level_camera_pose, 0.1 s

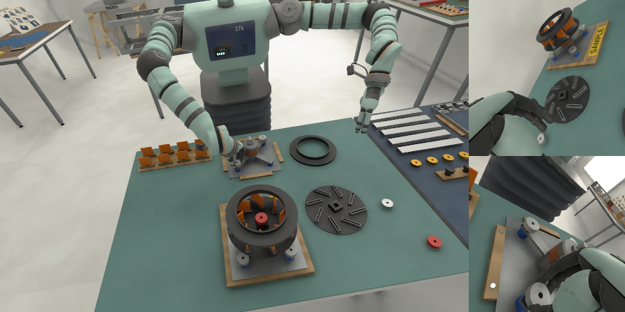R -53 599 622, -1 100 0, 51 1 86, 21, tips 12 22 104, 20 57 105, 5 56 105. L 342 472 618, 0 100 1, 39 0 92, 48, tips 12 -9 104, 20 -69 105, 5 -69 106. Base. Camera 644, -7 67 74, 99 10 0
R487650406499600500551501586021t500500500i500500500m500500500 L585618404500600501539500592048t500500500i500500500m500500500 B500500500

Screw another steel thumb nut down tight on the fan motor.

R486650406500600500585500553007t504518495i499492497m500493498 L585618405500600500539500592048
